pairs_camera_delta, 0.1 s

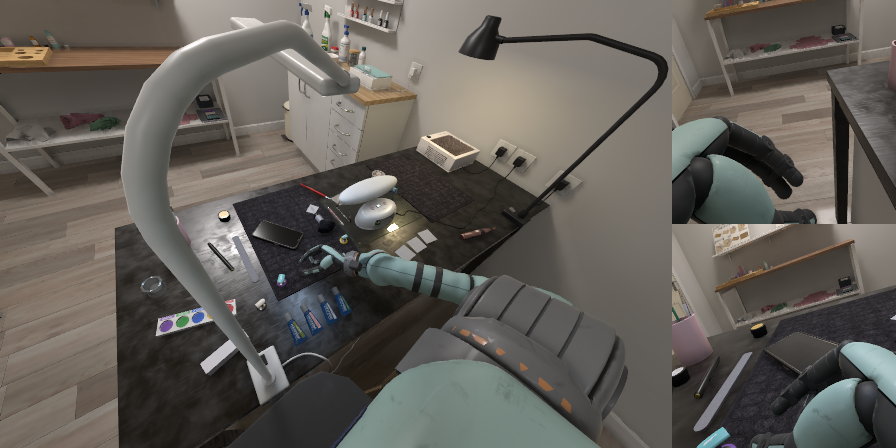R -85 114 603, -88 47 1, -38 -72 58, 10, tips 13 24 105, 13 56 106, 5 37 62. L -505 290 287, 28 25 93, 76 53 -37, 17, tips 13 -24 104, 20 -54 105, 6 -54 106. Base. Head -40 41. Camera 577, 11 -66 -74

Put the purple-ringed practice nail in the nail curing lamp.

R: position x=-6 y=+6 z=-2 rotation rx=+0.2 ry=-1.3 rz=-2.2 thumb thumb_x=+0 thumb_y=+0 thumb_z=+0 index index_x=+0 index_y=+0 index_z=+0 middle middle_x=+0 middle_y=+0 middle_z=-1 | L: position x=+0 y=+0 z=+0 rotation rx=+0.1 ry=+0.0 rz=+0.0 grip=+1 thumb thumb_x=+0 thumb_y=+0 thumb_z=+0 middle middle_x=+0 middle_y=-1 middle_z=-1 | base forward=+0 left=+0 turn_left=+0.0 | head pan=+0.2 tilt=+0.0
